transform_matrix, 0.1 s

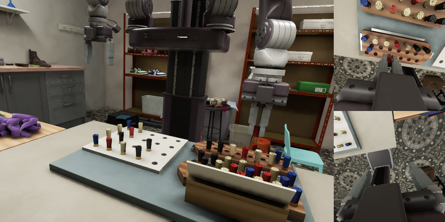R 318 -200 249, 0 0 -100, 0 -100 0, 94. L 398 382 113, 0 -1 -100, 1 -100 1, 13. Base. Camera 915 362 270, -88 -39 -25, -42 91 6
right matrix: 1.000 0.000 -0.002 0.318 0.000 -1.000 -0.001 -0.200 -0.002 0.001 -1.000 0.249; gripper: 0.094
left matrix: 1.000 0.013 0.005 0.398 0.013 -1.000 -0.005 0.382 0.005 0.005 -1.000 0.113; gripper: 0.013
base: 0.000 0.000 0.000

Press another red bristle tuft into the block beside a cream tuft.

right matrix: 1.000 0.000 -0.001 0.318 0.000 -1.000 -0.001 -0.201 -0.001 0.001 -1.000 0.248
left matrix: 1.000 0.011 0.004 0.399 0.011 -1.000 0.003 0.406 0.004 -0.003 -1.000 0.094; gripper: 0.000
